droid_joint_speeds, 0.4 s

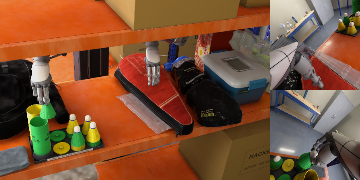R joints 73 77 -56 72 65 -72 44, 750 -617 272, 6 -3 -100, 86 -50 6, 19, tips 15 30 134, 25 66 136, 6 64 135, -11 46 60. L joints 76 26 -53 100 50 -89 56, 680 -64 186, 0 0 -100, -92 40 0, 104, tips 9 10 133, 25 -112 135, 6 -113 135, -11 -113 131. Torso joints 687. Base. Camera 1847 -938 1064, -69 47 -55, 53 84 5

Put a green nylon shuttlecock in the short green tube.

[0.04, -0.09, 0.01, -0.42, 0.06, 0.11, -0.33, 0.97, -0.002, 0.000, 0.002, 0.000, 0.000, 0.000, 0.000, 0.000, 0.000, 0.000, 0.000, 0.000, 0.00, 0.00, 0.00, 0.01, 0.00, 0.00, 0.00, 0.00, 0.000, 0.000, 0.000, 0.000, 0.000, 0.000, 0.000, 0.000, 0.000, 0.000, 0.000, 0.000, 0.000, 0.000, 0.000, 0.000]
